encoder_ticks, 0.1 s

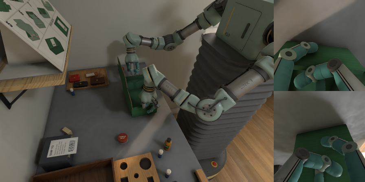R joints 37 21 -15 72 99 -126 -85, 541 -210 79, -2 47 -88, -80 53 30, 40, tips 0 28 102, 10 6 147, -39 21 146. L joints 41 10 -50 84 81 -131 -37, 504 73 50, 5 4 -100, 67 74 7, 37, tips 0 -31 100, 16 -3 147, -30 -14 149. Torso joints 496. Base. Camera 646 611 696, -12 -73 -67, -99 14 2
2468,2289,1875,2873,3178,620,1079,40,0,28,102,10,6,147,-39,21,146,2518,2162,1484,3004,2972,553,1629,37,0,-31,100,16,-3,147,-30,-14,149,496,0,0,2048

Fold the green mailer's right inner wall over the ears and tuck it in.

2465,2267,1840,2921,3147,608,1146,44,0,29,103,10,6,146,-43,26,148,2514,2159,1482,2985,2953,571,1612,22,0,-25,113,15,-3,147,-30,-14,149,496,0,0,2048
